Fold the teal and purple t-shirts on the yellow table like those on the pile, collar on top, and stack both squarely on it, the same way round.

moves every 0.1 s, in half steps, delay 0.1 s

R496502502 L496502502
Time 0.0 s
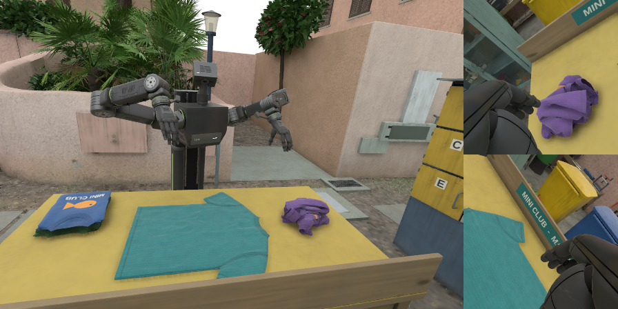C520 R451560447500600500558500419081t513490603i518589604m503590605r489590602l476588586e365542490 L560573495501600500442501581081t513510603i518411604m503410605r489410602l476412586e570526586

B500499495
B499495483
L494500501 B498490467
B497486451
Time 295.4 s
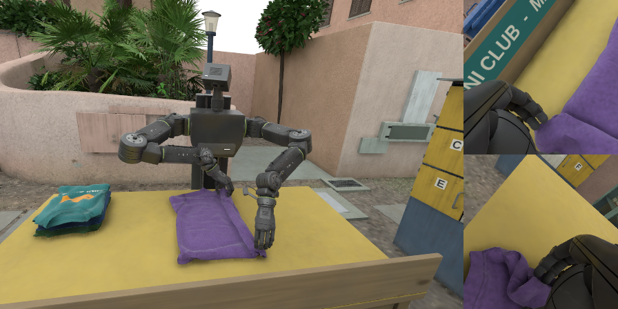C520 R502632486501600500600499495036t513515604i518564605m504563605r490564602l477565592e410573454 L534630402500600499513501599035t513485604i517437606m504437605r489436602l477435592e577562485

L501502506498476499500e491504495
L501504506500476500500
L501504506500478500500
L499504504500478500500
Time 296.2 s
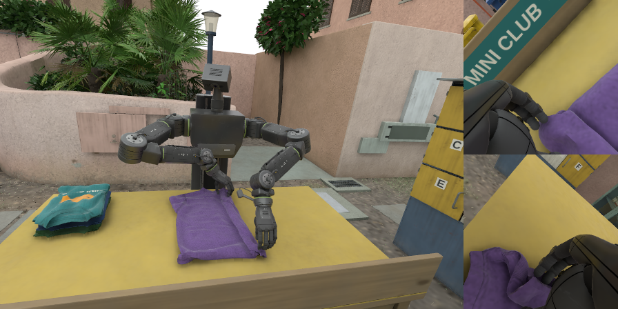C520 R502632486501600500600499495036t513515604i518564605m504563605r490564602l477565592e410573454 L535631402500600498487502599035t513485604i517437606m504437605r489436602l477435592e575561484

L499506504500482500500
L499506504500482500500
L499506504500484500500
L499506504500486500500
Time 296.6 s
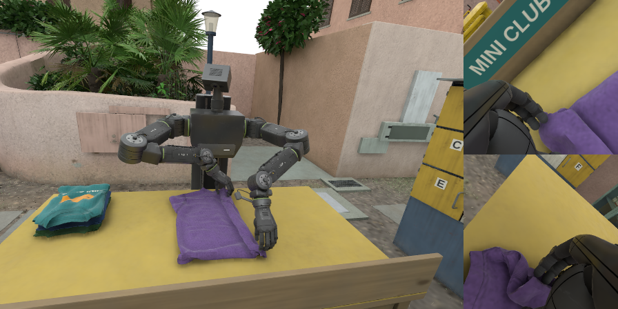C520 R502632486501600500600499495036t513515604i518564605m504563605r490564602l477565592e410573454 L536632402500600498476502597035t513485604i517437606m504437605r489436602l477435592e573562483

L499504504500486500500
L499504504500488500500
hold
hold
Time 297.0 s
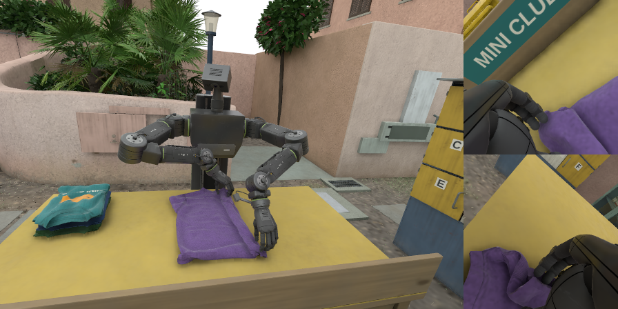C520 R502632486501600500600499495036t513515604i518564605m504563605r490564602l477565592e410573454 L536632403500600498469502595035t513485604i517437606m504437605r489436602l477435592e573563482

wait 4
L496502505
L495502506
hold
hold
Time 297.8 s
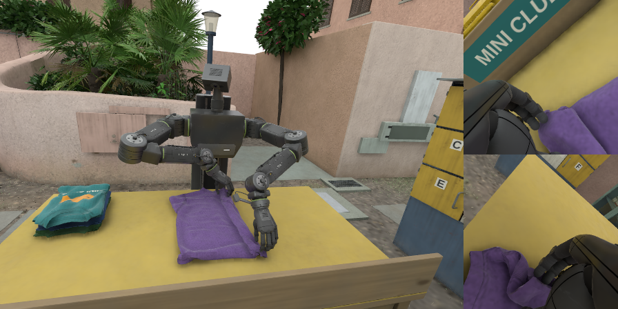C520 R502632486501600500600499495036t513515604i518564605m504563605r490564602l477565592e410573454 L536633403500600498469502595035t513485604i517437606m504437605r489436602l477435592e573563482

hold
L496510502501498498500
L496516502
L496518502
hold
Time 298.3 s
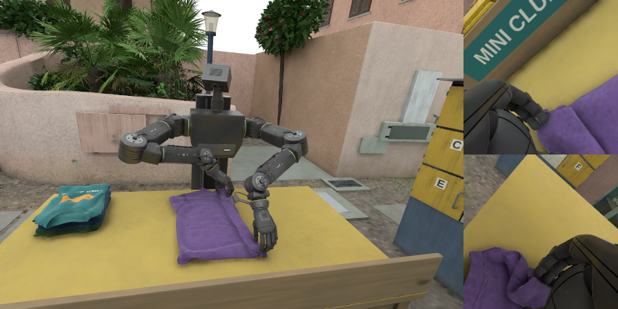C520 R502632486501600500600499495036t513515604i518564605m504563605r490564602l477565592e410573454 L536634403501600499468501595035t513485604i517437606m504437605r489436602l477435592e572564482

hold
hold
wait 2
L497504503
L497506503
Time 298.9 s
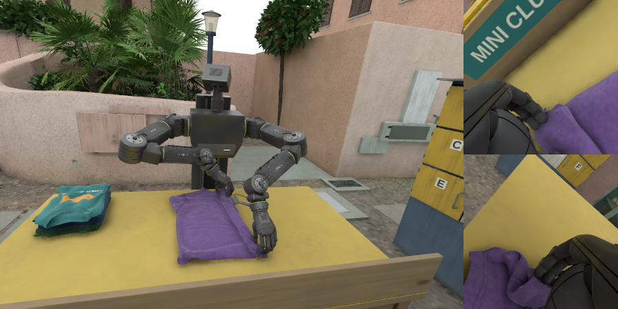C520 R502632486501600500600499495036t513515604i518564605m504563605r490564602l477565592e410573454 L536635403501600499468502595035t513485604i517437606m504437605r489436602l477435592e572564482

L497508503
L496508505
L496508505
L496510505
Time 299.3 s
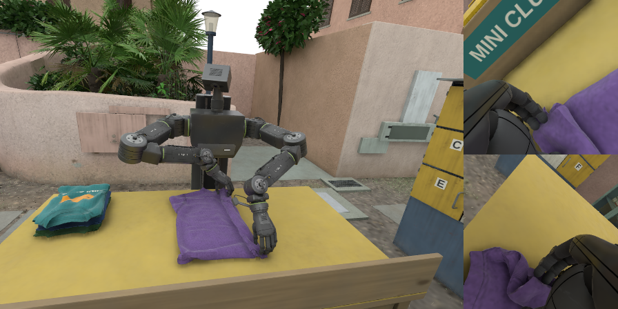C520 R502632486501600500600499495036t513515604i518564605m504563605r490564602l477565592e410573454 L536636403501600499468502595035t513485604i517437605m504437605r489436602l477435592e571565482

L497510503
hold
L497504503
Li501499499m500499500
hold
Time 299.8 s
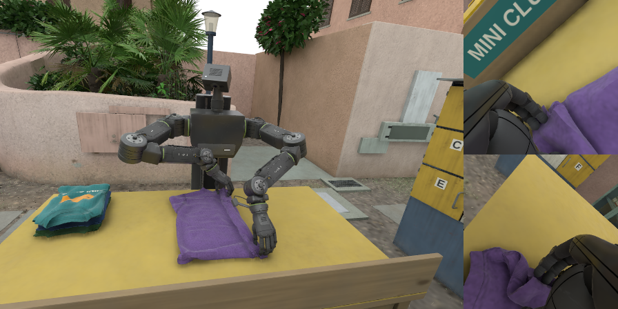C520 R502632486501600500600499495036t513515604i518564605m504563605r490564602l477565592e410573454 L535637403501600499468502595035t513485604i517437605m504437605r489436602l477435592e571565482

Li501499500m500499501
Li500499501
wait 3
Li500499500
Lt500497500i500504500m500504500r500503500l500504500
L496504505t500495500i500505500m500505500r500505500l500505500
L496506507i500505500m500506500l500505500
